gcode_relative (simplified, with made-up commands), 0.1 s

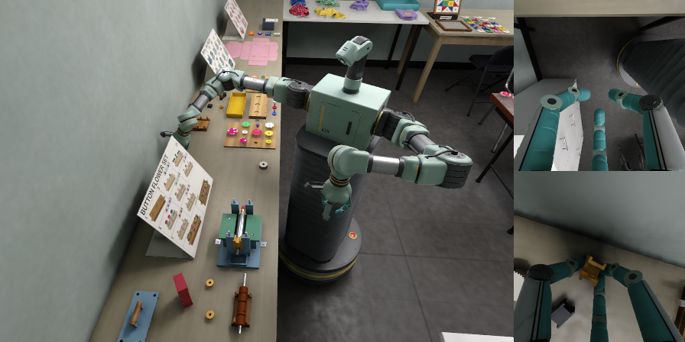R 367 -723 27, 13 -40 -91, -95 -31 0, 19, tips 0 -33 147, 8 5 147, -9 5 147. L 459 142 235, 0 0 -100, -51 -86 0, 32, tips 0 24 146, 21 -12 146, -21 -12 147. Base. Camera 1132 284 1056, -59 -39 -70, -55 83 0

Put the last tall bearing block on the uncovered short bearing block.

T1 G91 G1 X0.0 Y0.0 Z0.0 A0.0 B0.0 C0.0 S2.4
T1 M100 (thumb) 0.0 -3.8 1.1
T1 M100 (middle) -1.0 0.3 0.2
T2 G91 G1 X0.0 Y0.0 Z0.0 A0.0 B0.0 C0.0 S32.3
